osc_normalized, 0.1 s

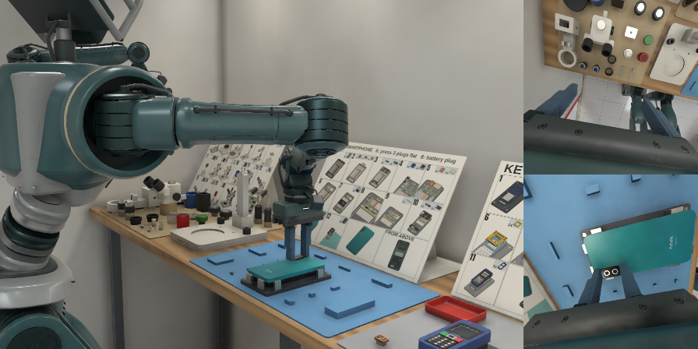R 464 -172 45, 0 -1 -100, -100 1 0, 31. L 365 430 295, 0 0 -100, 0 -100 0, 110. Base. Camera -278 -1026 415, 59 79 -17, 80 -60 1

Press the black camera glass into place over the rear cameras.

[0.000, 0.000, 0.000, 0.000, 0.000, -0.013, 0.16, 0.000, 0.000, 0.000, 0.000, 0.000, 0.000, -1.00, 0.000, 0.000, 0.000]
